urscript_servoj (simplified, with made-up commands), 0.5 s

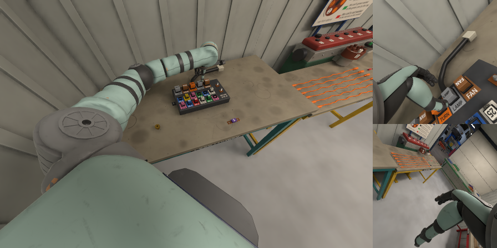R joints 55 132 -43 120 -99 70 -154, 356 -472 358, 0 0 -100, 91 -42 0, 81, tips 13 -10 103, 18 89 104, 3 90 105. L joints 61 47 -49 73 68 -107 119, 615 341 104, 1 0 -100, -60 -80 0, 45, tips 13 -10 104, 17 -67 105, 4 -68 105. Torso joints 318. Base. Camera 80 41 555, 43 33 -84, 57 -82 -3
right: servoj([0.9531, 2.3035, -0.7477, 2.0939, -1.7326, 1.2282, -2.6917])
right: rq_move(0)
right: set_thumb([0.013, -0.010, 0.103])
right: set_index([0.018, 0.089, 0.104])
right: set_middle([0.003, 0.090, 0.105])
left: servoj([1.0594, 0.8256, -0.8638, 1.2659, 1.1923, -1.8747, 2.0825])
left: rq_move(114)
left: set_thumb([0.013, -0.010, 0.104])
left: set_index([0.017, -0.067, 0.105])
left: set_middle([0.004, -0.068, 0.105])
set_torso([0.318])
set_base([0.000, 0.000, 0.0000])

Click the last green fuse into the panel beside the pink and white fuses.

right: servoj([0.9520, 2.3023, -0.7498, 2.0953, -1.7346, 1.2254, -2.6887])
left: servoj([1.0830, 0.8400, -0.8738, 1.2757, 1.2279, -1.8985, 2.0913])
left: rq_move(113)
left: set_thumb([0.012, -0.010, 0.104])
left: set_index([0.017, -0.069, 0.106])
left: set_middle([0.004, -0.066, 0.105])
set_torso([0.319])
set_base([0.000, 0.000, 0.0002])
